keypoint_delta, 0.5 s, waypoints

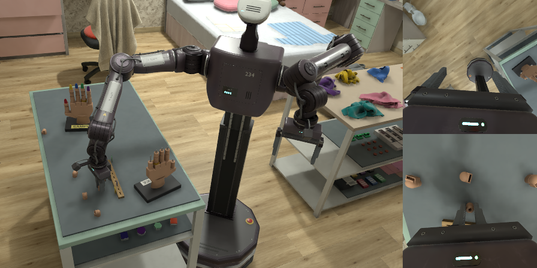R -303 1106 1098, 0 100 0, -62 0 78, 19. L 364 713 905, 0 100 0, -97 0 26, 110. Base. Camera 1978, 6 59 81, 99 -10 0

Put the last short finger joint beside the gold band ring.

R621342506488500515512500485 L501500500499500501499500501 B500500500
